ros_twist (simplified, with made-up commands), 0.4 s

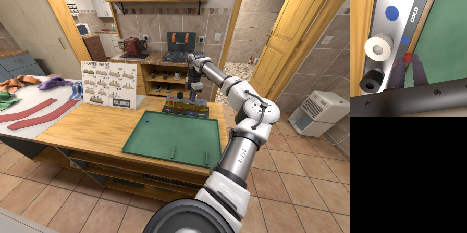R 845 71 992, 1 0 -100, -81 -58 0, 15. Base. Camera 251 21 1381, 72 19 -67, 25 -97 0

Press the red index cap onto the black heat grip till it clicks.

twist: {linear: {x: 0.091, y: 0.167, z: 0.064}, angular: {x: -0.02, y: 0.01, z: 0.62}}
gripper: {position: 0.000}
cmd_vel: {linear: {x: 0.000, y: 0.000}, angular: {z: 0.000}}
